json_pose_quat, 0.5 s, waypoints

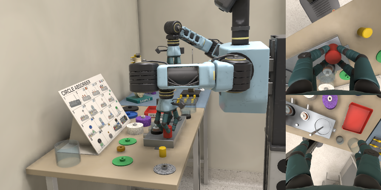R 363 -300 262, 1 0 -100, 34 -94 0, 112, tips 19 -66 131, 19 66 131, -19 66 131, -19 -66 131. L 336 19 77, 1 0 -100, 44 90 0, 15, tips 19 15 129, 19 -16 130, -19 -15 130, -19 13 129. Base. Camera 77 1169 506, 29 -93 -23, -96 -28 -5
{"right": {"position": [0.363, -0.300, 0.262], "rotation": [0.001, -0.985, -0.172, -0.003], "gripper": 0.112, "thumb": [0.019, -0.066, 0.131], "index": [0.019, 0.066, 0.131], "middle": [-0.019, 0.066, 0.131], "ring": [-0.019, -0.066, 0.131]}, "left": {"position": [0.336, 0.019, 0.077], "rotation": [0.004, 0.226, 0.974, -0.001], "gripper": 0.015, "thumb": [0.019, 0.015, 0.129], "index": [0.019, -0.016, 0.130], "middle": [-0.019, -0.015, 0.130], "ring": [-0.019, 0.013, 0.129]}, "base": [0.000, 0.000, 0.000]}

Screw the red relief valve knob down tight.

{"left": {"position": [0.336, 0.019, 0.078], "rotation": [0.005, 0.600, 0.800, -0.001], "gripper": 0.001, "thumb": [0.018, 0.005, 0.125], "index": [0.019, 0.004, 0.121], "middle": [-0.019, 0.004, 0.121], "ring": [-0.019, -0.003, 0.121]}, "base": [0.001, 0.000, 0.000]}
